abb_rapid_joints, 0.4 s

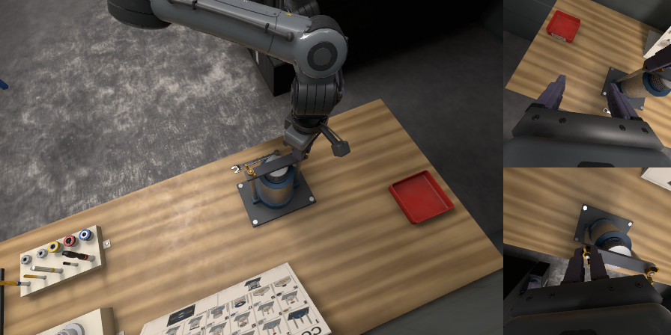R joints 111 24 -120 76 -75 23 -54, 589 -210 237, 0 0 -100, 24 -97 0, 16. L joints 111 -2 -111 102 -72 -23 12, 515 -62 244, 64 -3 -77, -5 -100 0, 77. Torso joints 452. Base. Camera 794 -456 821, -38 20 -90, 59 81 -7
T_ROB_R: MoveAbsJ [110.9,24.0,-119.7,75.8,-74.6,23.3,-53.8], vmax, fine, tool0;
T_ROB_R: g_MoveTo 15.8;
T_ROB_L: MoveAbsJ [111.4,-2.4,-110.9,102.2,-72.4,-22.8,12.2], vmax, fine, tool0;
T_ROB_L: g_MoveTo 77.1;
Set_torso [451.9];
Set_base [0.0,0.0,0.0];

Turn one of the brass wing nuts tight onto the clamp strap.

T_ROB_R: MoveAbsJ [111.0,24.1,-119.7,75.9,-74.7,23.4,-31.0], vmax, fine, tool0;
T_ROB_R: g_MoveTo 0.2;
T_ROB_L: MoveAbsJ [111.5,-2.4,-110.9,102.3,-72.5,-22.7,12.2], vmax, fine, tool0;
Set_torso [451.1];
Set_base [-0.1,0.1,0.0];
